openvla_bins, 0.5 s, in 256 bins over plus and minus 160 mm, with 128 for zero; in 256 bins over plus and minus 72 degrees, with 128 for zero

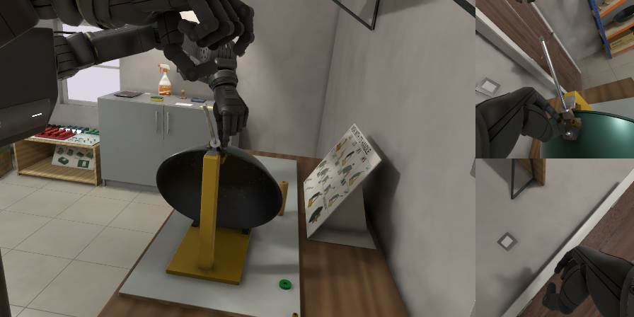R -8 -90 344, 57 80 18, 81 -50 -30, 10, tips 14 23 90, 14 56 92, 5 36 62, -9 34 55, -18 33 50. L -31 -40 772, -8 94 33, -41 -33 85, 1, tips 12 -29 104, 13 -50 106, 5 -37 58, -8 -35 51, -18 -34 46. Base. Camera 538, 8 -94 -33

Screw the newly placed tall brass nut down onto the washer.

128 128 128 128 128 128 32 128 128 128 128 128 128 128 128 128 128 128 128 128 128 128 128 127 128 132 83 112 15 129 129 128 128 126 128 128 128 128 128 128 128 128 128 128 128 128 128
